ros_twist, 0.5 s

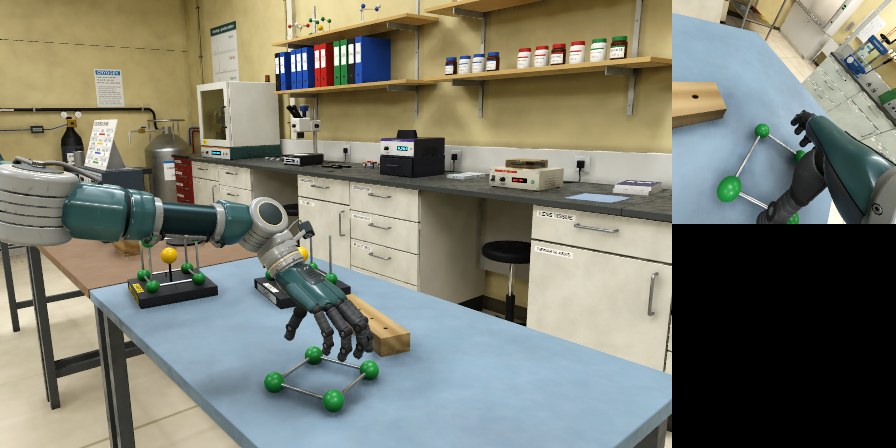R 521 -599 62, 2 -4 -100, 42 -91 4, 96, tips 15 -26 115, 20 121 111, 3 112 116, -15 94 117, -27 75 106. Base. Camera 102 -1274 421, 54 82 -20, 83 -55 -2

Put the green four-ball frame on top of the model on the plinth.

twist: {linear: {x: 0.000, y: 0.000, z: -0.023}, angular: {x: 0.00, y: 0.00, z: -0.02}}
gripper: {position: 0.096}
thumb: {thumb_x: 0.002, thumb_y: 0.011, thumb_z: 0.011}
index: {index_x: 0.000, index_y: -0.009, index_z: 0.012}
middle: {middle_x: 0.001, middle_y: -0.004, middle_z: 0.007}
ring: {ring_x: 0.002, ring_y: 0.001, ring_z: 0.005}
little: {little_x: 0.005, little_y: 0.018, little_z: -0.010}
cmd_vel: {linear: {x: 0.000, y: 0.000}, angular: {z: 0.000}}
